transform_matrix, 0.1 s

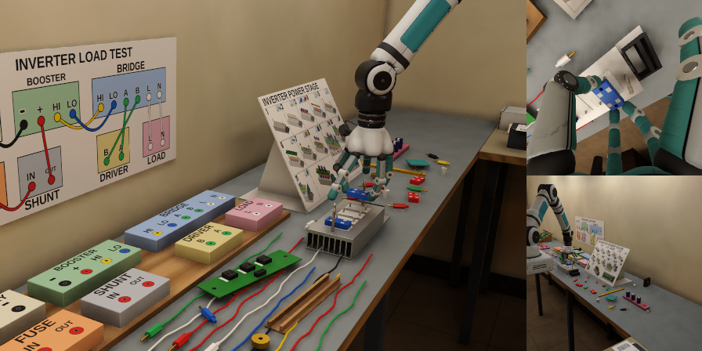R 466 363 93, -2 0 -100, -100 1 2, 42, tips 0 -44 147, 111 -36 130, 12 18 149, -13 18 150, -112 -36 129. Base. Camera 99 1610 523, 43 -85 -30, -89 -46 5
matrix: -0.007 -1.000 -0.015 0.466 -1.000 0.007 -0.003 0.363 0.003 0.015 -1.000 0.093; gripper: 0.042; thumb: 0.000 -0.044 0.147; index: 0.111 -0.036 0.130; middle: 0.012 0.018 0.149; ring: -0.013 0.018 0.150; little: -0.112 -0.036 0.129
base: 0.000 0.000 0.000

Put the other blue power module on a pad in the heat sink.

matrix: 0.002 -1.000 -0.008 0.467 -1.000 -0.002 0.006 0.362 -0.006 0.008 -1.000 0.081; gripper: 0.028; thumb: 0.000 -0.038 0.145; index: 0.111 -0.037 0.129; middle: 0.011 0.014 0.148; ring: -0.012 0.014 0.148
